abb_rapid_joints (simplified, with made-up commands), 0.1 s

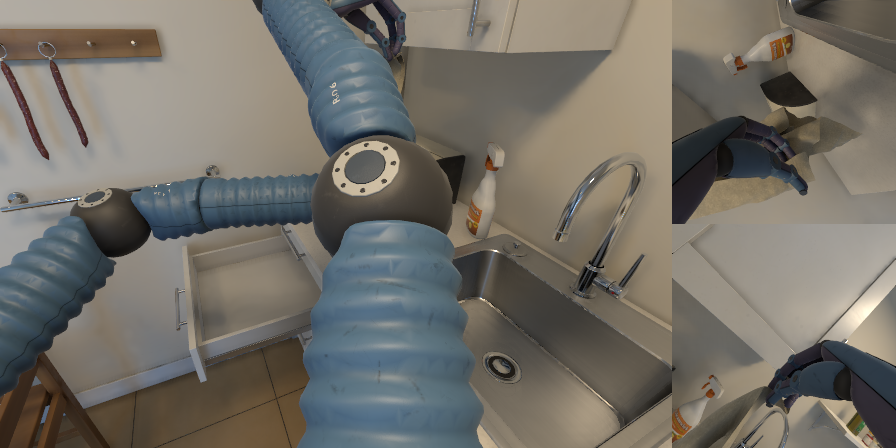R joints 130 -11 -97 29 -145 101 -109, 965 -4 1419, 38 -55 -74, 43 -61 67, 1, tips 15 34 144, 23 50 142, 6 50 142, -10 45 137. L joints 111 15 -91 84 31 -91 12, 925 24 1115, 45 79 -42, -87 50 0, 30, tips 15 -19 144, 23 -64 142, 6 -64 142, -10 -64 137. Torso joints 240. Camera 241 -167 1457, 80 31 -51, 36 -93 0
T_ROB_R: MoveAbsJ [129.9,-10.6,-97.5,29.3,-144.9,100.8,-108.9], v10, fine, tool0;
T_ROB_R: g_MoveTo 0.6;
T_ROB_R: Set_thumb [15.0,34.5,143.6];
T_ROB_R: Set_index [23.0,49.6,142.1];
T_ROB_R: Set_middle [6.2,50.5,142.3];
T_ROB_R: Set_ring [-10.5,44.8,137.3];
T_ROB_L: MoveAbsJ [110.7,15.0,-90.5,84.4,30.8,-91.3,11.9], v10, fine, tool0;
T_ROB_L: g_MoveTo 29.6;
T_ROB_L: Set_thumb [14.8,-19.3,144.4];
T_ROB_L: Set_index [23.1,-64.1,142.3];
T_ROB_L: Set_middle [5.8,-63.8,141.9];
T_ROB_L: Set_ring [-10.4,-64.3,137.1];
Set_torso [240.0];

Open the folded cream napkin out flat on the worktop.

T_ROB_R: g_MoveTo 0.4;
T_ROB_R: Set_thumb [15.8,46.3,142.6];
T_ROB_R: Set_index [21.7,44.4,139.5];
T_ROB_R: Set_middle [6.0,46.5,140.6];
T_ROB_R: Set_ring [-10.5,44.5,137.2];
T_ROB_L: g_MoveTo 29.5;
T_ROB_L: Set_thumb [14.7,-19.5,144.4];
T_ROB_L: Set_index [23.1,-64.2,142.3];
T_ROB_L: Set_middle [5.8,-63.7,141.9];
T_ROB_L: Set_ring [-10.4,-64.2,137.2];
